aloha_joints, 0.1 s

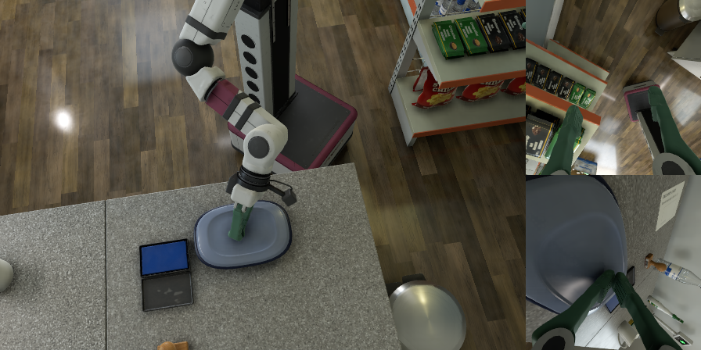R joints -14 50 93 4 -73 -1, 297 -647 65, 14 -69 -71, 14 -69 71, 0. L joints 53 6 62 11 -112 13, 564 210 125, 0 0 -100, 0 -100 0, 100. Torso joints 855. Camera 539 -814 997, -27 30 -91, 80 60 -4
[0.917, 0.111, 1.089, 0.198, -1.962, 0.230, 1.00, -0.245, 0.871, 1.622, 0.064, -1.266, -0.015, 0.00, 0.855]

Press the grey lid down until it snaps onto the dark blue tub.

[0.917, 0.110, 1.089, 0.197, -1.962, 0.230, 1.00, -0.298, 0.969, 1.548, 0.154, -1.145, 0.007, 0.00, 0.856]
